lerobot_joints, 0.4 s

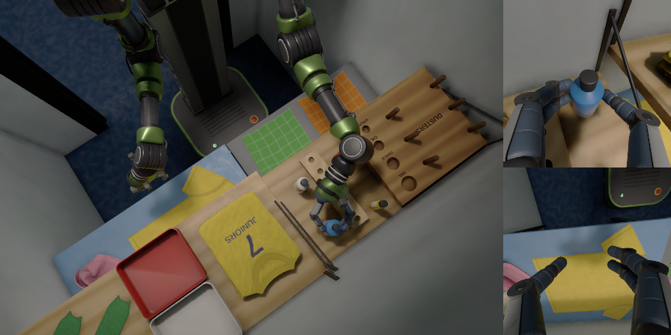R joints 28 -17 114 145 78 63, 320 -420 202, 0 0 -100, 0 100 0, 60, tips 0 -39 145, 12 38 146, -12 38 146. L joints -11 32 70 57 -69 48, 779 -33 395, 75 -36 -56, -44 -90 0, 40, tips 0 28 145, 12 -28 147, -12 -28 147. Torso joints 769. Base. Camera 664 -231 1376, -16 10 -98, 57 82 0
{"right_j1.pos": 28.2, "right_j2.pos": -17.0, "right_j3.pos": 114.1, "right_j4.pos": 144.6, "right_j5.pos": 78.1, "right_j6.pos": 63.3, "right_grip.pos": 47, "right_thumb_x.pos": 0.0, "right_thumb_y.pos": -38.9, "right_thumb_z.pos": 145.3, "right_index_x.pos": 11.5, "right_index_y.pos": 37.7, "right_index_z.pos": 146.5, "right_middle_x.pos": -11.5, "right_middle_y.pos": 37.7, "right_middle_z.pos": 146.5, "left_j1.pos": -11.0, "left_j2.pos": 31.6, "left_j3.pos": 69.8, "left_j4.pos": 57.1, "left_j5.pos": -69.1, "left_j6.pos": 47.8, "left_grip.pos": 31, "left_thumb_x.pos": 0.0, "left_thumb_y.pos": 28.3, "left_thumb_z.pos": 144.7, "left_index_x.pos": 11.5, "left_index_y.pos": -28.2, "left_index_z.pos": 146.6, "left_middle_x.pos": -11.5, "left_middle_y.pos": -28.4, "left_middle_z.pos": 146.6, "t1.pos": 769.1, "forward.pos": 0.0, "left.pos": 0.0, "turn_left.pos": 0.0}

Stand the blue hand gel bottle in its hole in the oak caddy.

{"right_j1.pos": 28.3, "right_j2.pos": -17.1, "right_j3.pos": 114.1, "right_j4.pos": 144.6, "right_j5.pos": 78.1, "right_j6.pos": 63.3, "right_grip.pos": 47, "right_thumb_x.pos": 0.0, "right_thumb_y.pos": -39.1, "right_thumb_z.pos": 145.4, "right_index_x.pos": 11.5, "right_index_y.pos": 37.5, "right_index_z.pos": 146.6, "right_middle_x.pos": -11.5, "right_middle_y.pos": 37.5, "right_middle_z.pos": 146.6, "left_j1.pos": -10.6, "left_j2.pos": 31.3, "left_j3.pos": 77.2, "left_j4.pos": 54.6, "left_j5.pos": -72.5, "left_j6.pos": 54.6, "left_grip.pos": 20, "left_thumb_x.pos": 0.0, "left_thumb_y.pos": 13.3, "left_thumb_z.pos": 140.3, "left_index_x.pos": 11.5, "left_index_y.pos": -16.6, "left_index_z.pos": 143.7, "left_middle_x.pos": -11.5, "left_middle_y.pos": -15.3, "left_middle_z.pos": 143.6, "t1.pos": 769.1, "forward.pos": -0.1, "left.pos": 0.0, "turn_left.pos": 0.0}
